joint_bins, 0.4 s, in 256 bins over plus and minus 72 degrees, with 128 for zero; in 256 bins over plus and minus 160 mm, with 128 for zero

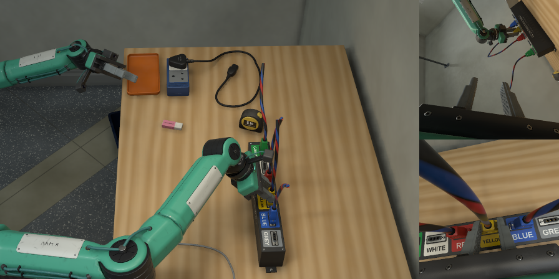R joints 106 53 -107 78 -115 69 -114, 778 -505 114, 51 -37 -77, -58 -82 1, 27. L joints 55 28 -45 89 -42 38 156, 681 5 195, 17 -96 21, 71 -3 -70, 40. Torso joints 514. Camera 27 -1163 1429, 42 51 -75, 79 -62 2

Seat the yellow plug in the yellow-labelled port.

128 128 128 128 128 128 128 109 128 128 128 128 128 128 128 93 128
